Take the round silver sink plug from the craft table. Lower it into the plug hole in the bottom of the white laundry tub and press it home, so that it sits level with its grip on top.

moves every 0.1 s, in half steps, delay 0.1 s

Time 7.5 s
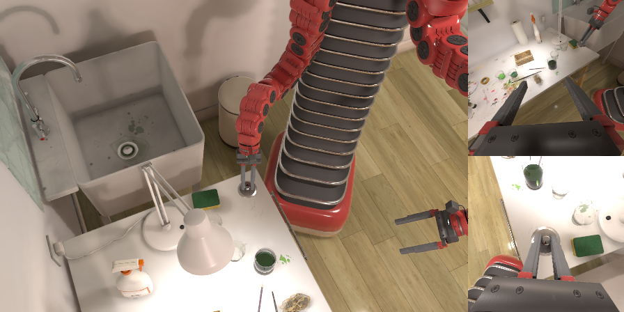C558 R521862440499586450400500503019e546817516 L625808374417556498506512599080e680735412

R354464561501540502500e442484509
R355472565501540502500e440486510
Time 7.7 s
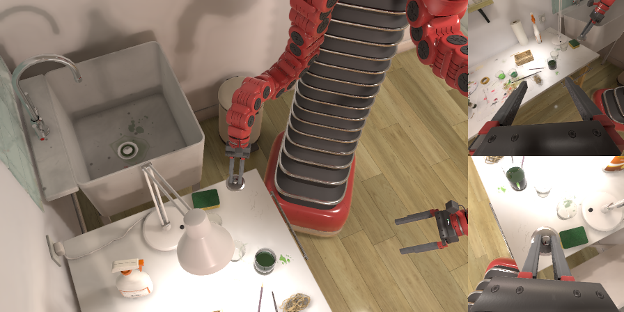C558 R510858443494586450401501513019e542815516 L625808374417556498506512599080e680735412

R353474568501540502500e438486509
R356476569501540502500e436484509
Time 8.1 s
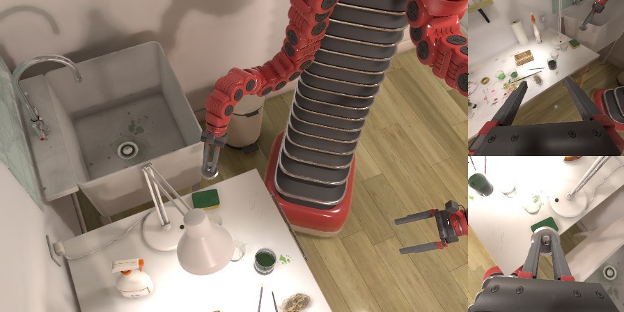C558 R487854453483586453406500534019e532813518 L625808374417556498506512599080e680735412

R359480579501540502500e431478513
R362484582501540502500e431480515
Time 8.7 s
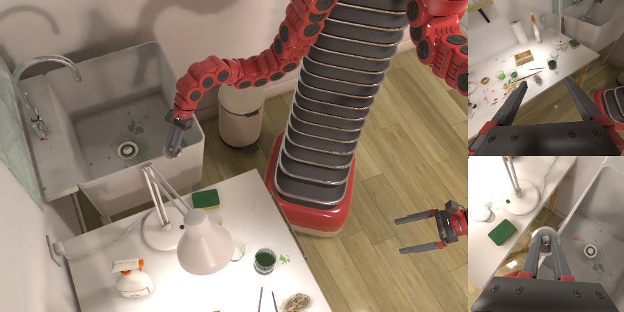C558 R454851471469587461422501562019e516808522 L625808374417556498506512599080e680735412

R372488595501540502500
R374490601501540502500
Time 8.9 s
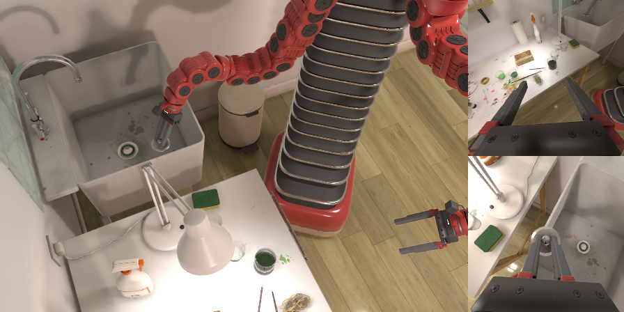C558 R443850478465587464429501570019e510806523 L625808374417556498506512599080e680735412

R377488602501540502500
R380488606501540502500
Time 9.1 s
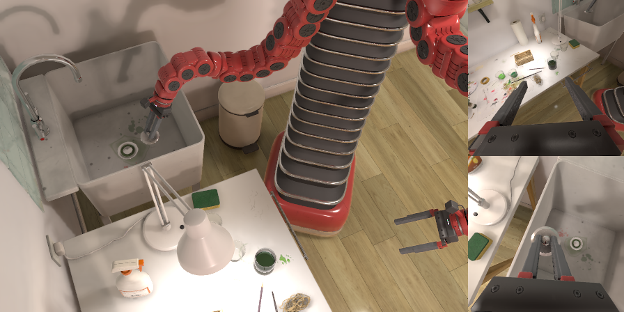C558 R433850486462587468437501578019e504803525 L625808374417556498506512599080e680735412

R385488608501540502500
R385486610501540502500
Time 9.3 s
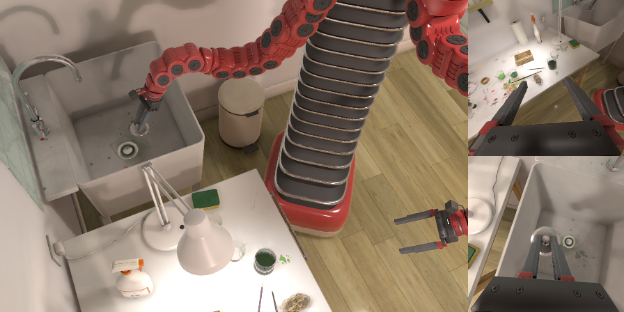C558 R423849494459587473446501584019e498800527 L625808374417556498506512599080e680735412

R392490612501540502500
R400488612502536501500
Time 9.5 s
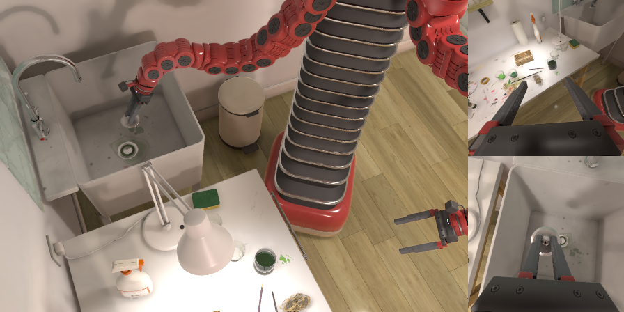C558 R414849502456587477455501589019e492797528 L625808374417556498506512599080e680735412

R413490604501534502500
R430488586501528502500
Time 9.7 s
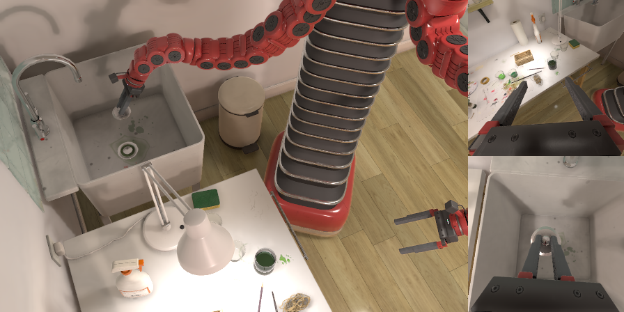C558 R405848511454587482465501594019e486793530 L625808374417556498506512599080e680735412

R447490566501522502500
R471494542
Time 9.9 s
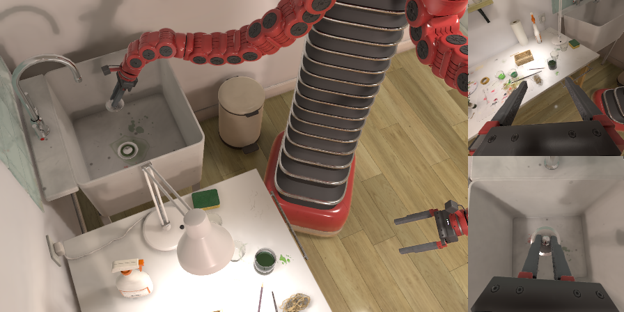C558 R399847519452587486473501596019e481788532 L625808374417556498506512599080e680735412

hold
hold
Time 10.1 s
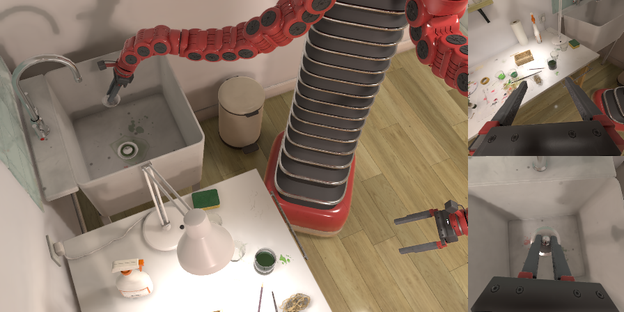C558 R395847523452587488477501597019e478785532 L625808374417556498506512599080e680735412

R501498504
R503498503500502500500
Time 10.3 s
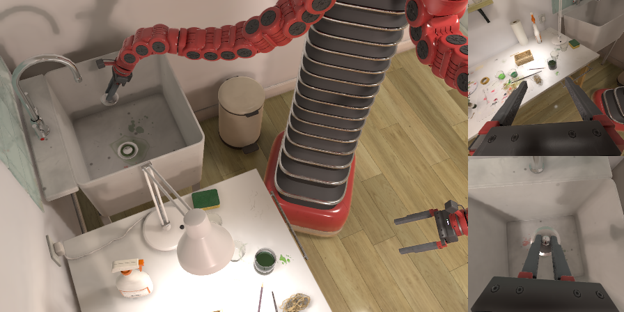C558 R395847524451587489478500598019e478785532 L625808374417556498506512599080e680735412

hold
R502498501
hold
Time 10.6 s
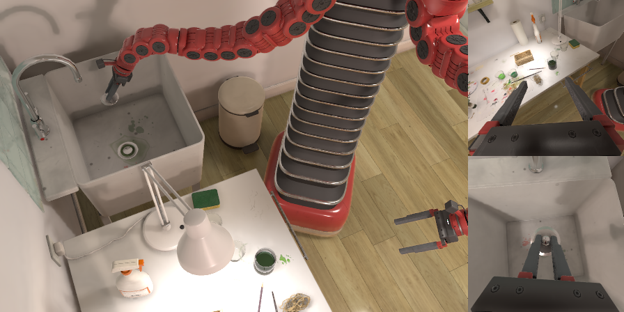C558 R395847524451587489479500598019e478785532 L625808374417556498506512599080e680735412

hold
hold
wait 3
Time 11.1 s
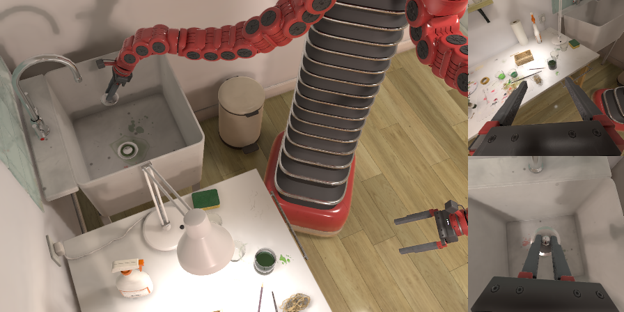C558 R395847524451587489479500598019e478785532 L625808374417556498506512599080e680735412

Re500492494
Re499486490
R504496501e499478484
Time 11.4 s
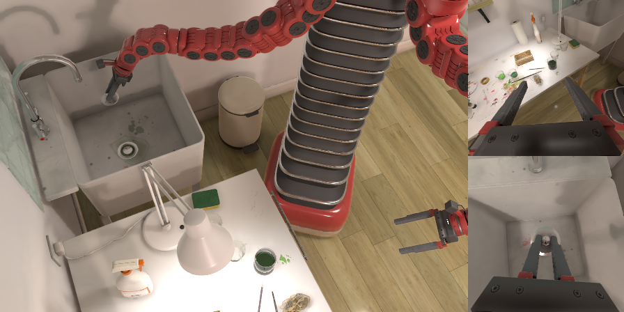C558 R395847524451587489479500598019e478784532 L625808374417556498506512599080e680735412

Re499476482
Re497468476
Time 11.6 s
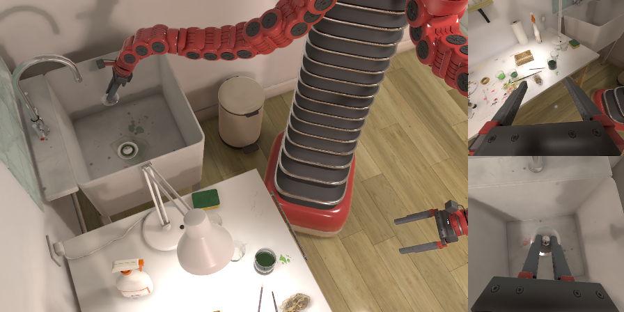C558 R395847524451587489479500598019e478783531 L625808374417556498506512599080e680735412

R501494502e492466473
Re491460469
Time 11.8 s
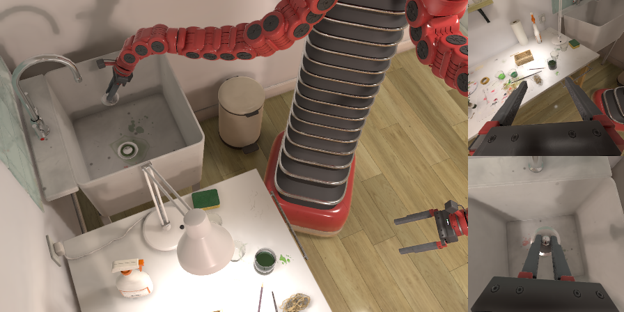C558 R395847524451587489479500598019e478781530 L625808374417556498506512599080e680735412

Re486454467
R501496502e482448468
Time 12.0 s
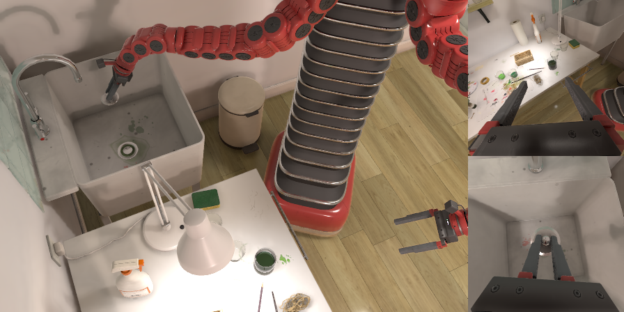C558 R395847524451587489479500598019e477778528 L625808374417556498506512599080e680735412

Re479440471
R504498501e474436477
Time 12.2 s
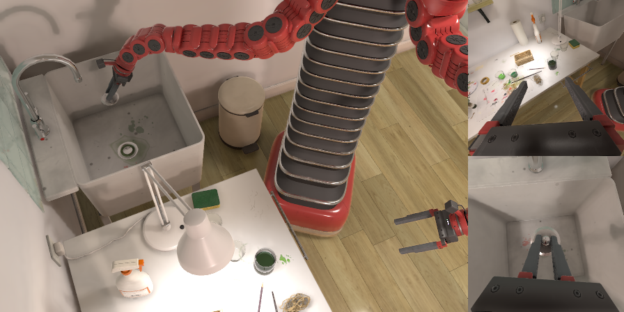C558 R394847524451586489479500598019e476775526 L625808374417556498506512599080e680735412

Re468434485
R506498498e469434495
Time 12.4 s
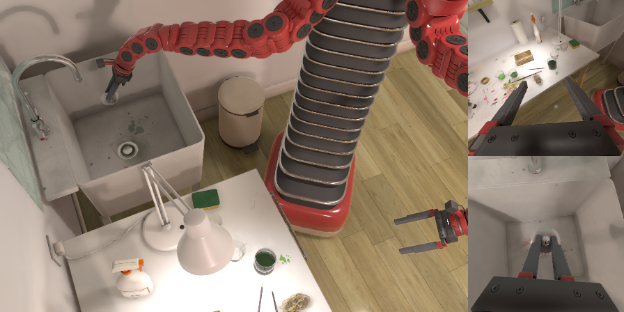C558 R394847525451586489479500598019e474770524 L625808374417556498506512599080e680735412

Re468440504
R502494499e467442514
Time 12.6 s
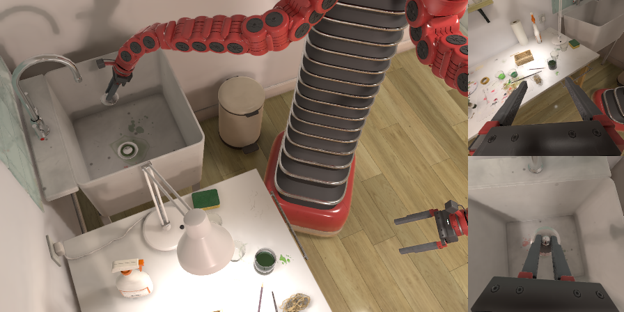C558 R395847524451587489479500598019e472765523 L625808374417556498506512599080e680735412

Re470450519 Le498502499
Re473456521
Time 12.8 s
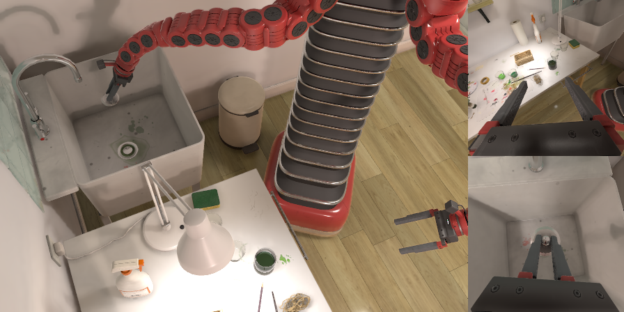C558 R395847524451586490479500598019e469760524 L625808374417556498506512599080e680735412

R502492501500498500500e478464523
Re480470523
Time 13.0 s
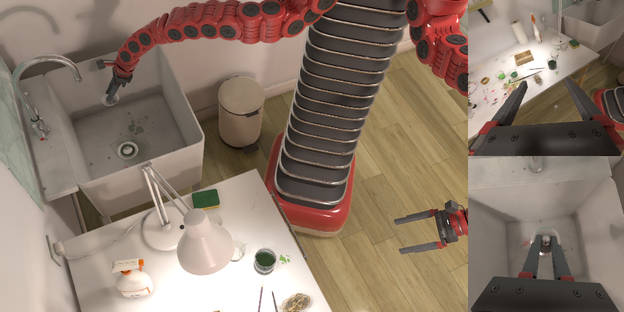C558 R395847524451587490479500598019e467757526 L625808374417556498506512599080e680735412

hold
hold
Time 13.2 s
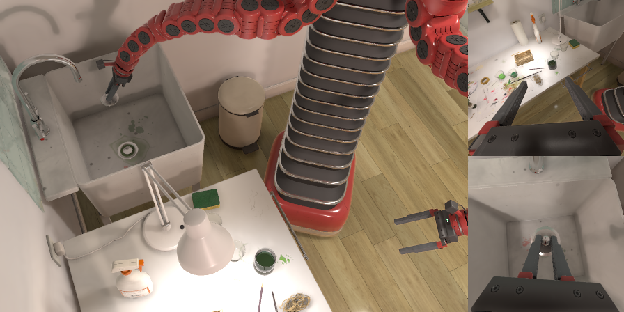C558 R395847524451587490479500598019e465754527 L625808374417556498506512599080e680735412

R503494503
R503498503
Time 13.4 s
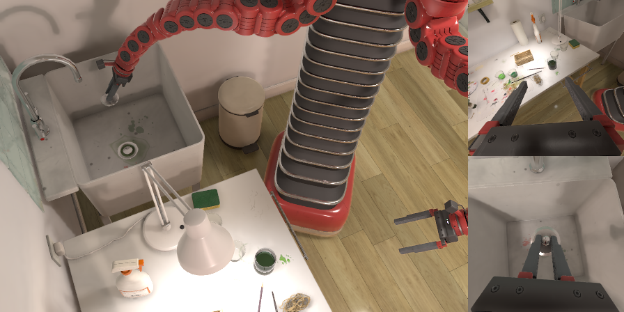C558 R395847524451587489478500598019e465753529 L625807374417556498506512599080e680735412

hold
hold
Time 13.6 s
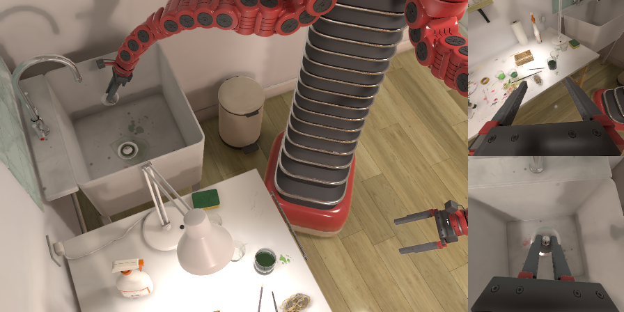C558 R395847524451587489479500598019e464753529 L625808374417556498506512599080e680735412

R502498501
hold
R502500501 L503502503
R502506501e501510498 L503508503e498516499
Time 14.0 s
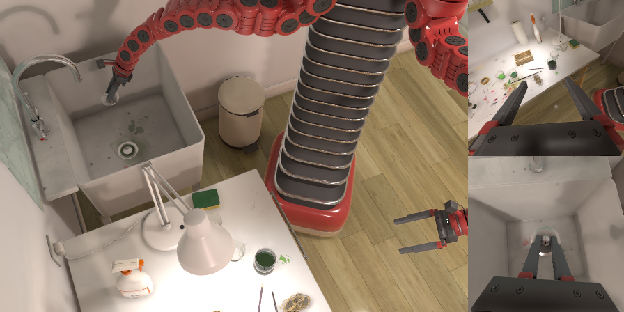C558 R395847524451587489479500598019e464753529 L625808374417556498506512599080e680735412

R502516501e499520498 L502516501e498522501
R502526501e499530496 L502526501
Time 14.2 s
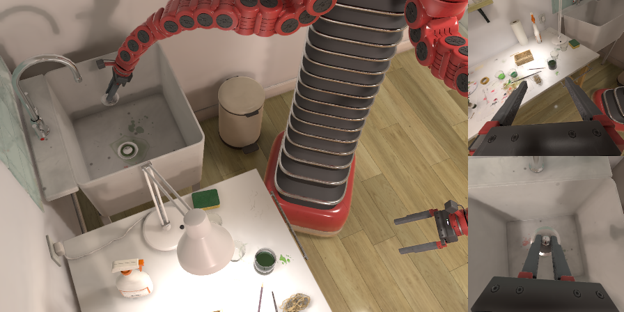C558 R395847524451587489479500598019e465754529 L625808374417556498506512599080e680735412

R502536501e499538498 L502536501e499542498
R502542501e501546498 L502544501e499550498
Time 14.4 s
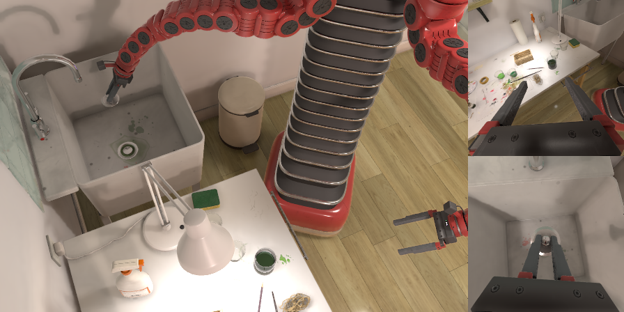C558 R395849524451587489478500598019e465756529 L625810374417556498506512599080e680737412

R503552503e501556498 L502554501e499560498
R502560501e501564496 L502562501e499568498
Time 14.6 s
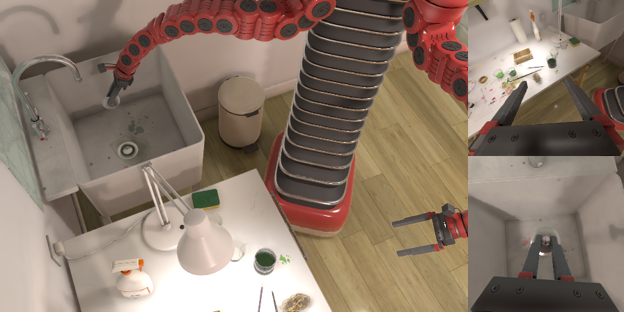C558 R395853524451587489479500598019e464759529 L625813374417556498506512599080e680741412

R502568501e501574496 L502570501e499576498
R502562501e501566496 L501562502e499568498
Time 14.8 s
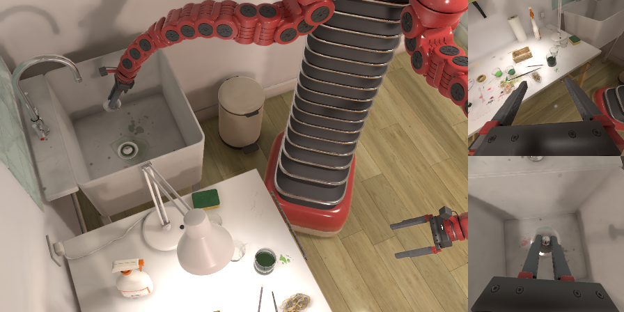C558 R395858524451587489478500598019e465764529 L625818374417556498506512599080e680745412

R501558502e501562498 L501560504e498566499
R501552502e499556498 L503554503e498560499
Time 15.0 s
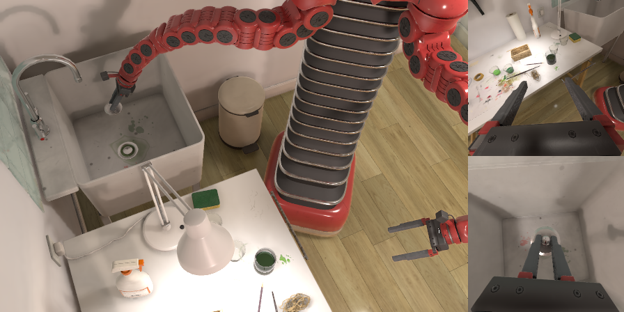C558 R395864524451587489479500598019e465770529 L625824374417556498506512599080e680751412

R501552502e499558498 L503556503e500560500
R502554501e501558498 L501556502e499562498
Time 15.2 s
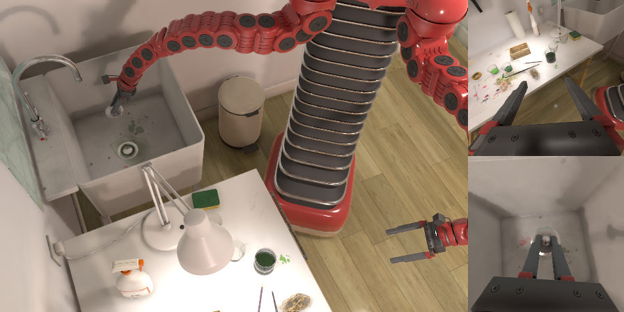C558 R395868524451587489479500598019e465774529 L625829374417556498506512599080e680756412

R502548501e501552496 L502550501e499558498
R502550501e499554498 L502552501e498558499
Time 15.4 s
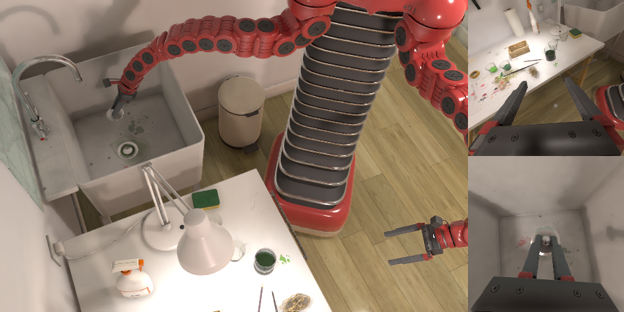C558 R395873524451587489478500598019e465779529 L625833374417556498506512599080e680760412

R502550501e499552498 L502550501e499558498
R502550501e499554498 L501552502e500558500
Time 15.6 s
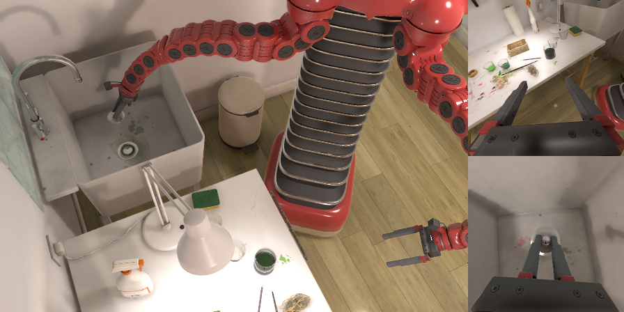C558 R395877524451587489479500598019e465783529 L625837374417556498506512599080e680764412

R502550501e499554498 L502550501e498556501
R502552501e499558496 L502554501e500562500
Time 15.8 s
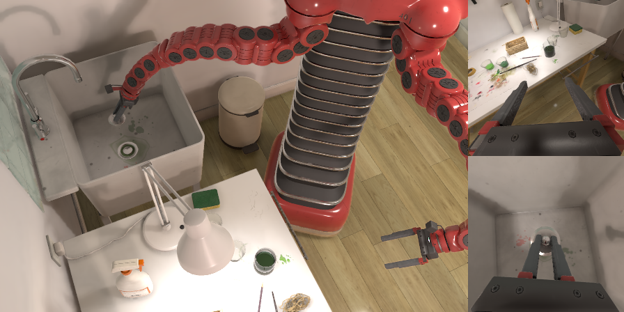C558 R395881524451587489479500598019e465787529 L625842374417556498506512599080e680769412

R501554502e499558498 L502554501e499562498
R501556502e499560498 L501558502e499564498
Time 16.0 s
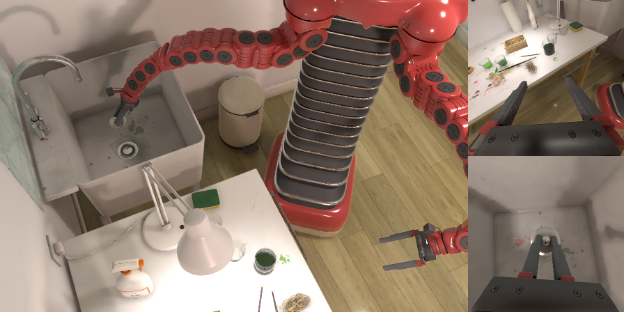C558 R395885524451587489479500598019e465792529 L625846374417556498506512599080e680773412

R501558502e499562498 L503560503e499566498
R502556501e501560496 L503558503e499564498
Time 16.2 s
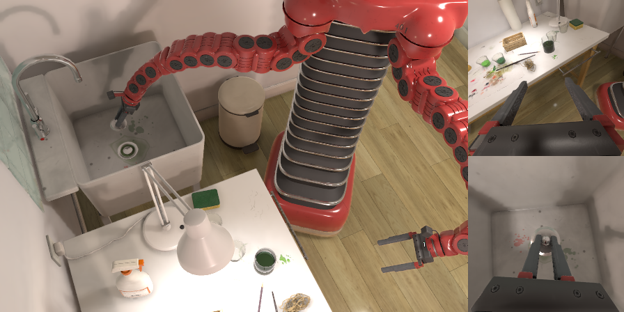C558 R395890524451587489479500598019e465796529 L625851374417556498506512599080e680778412

R502554501e501558496 L502556501e499562498
R502554499e501558496 L502556501e498562499
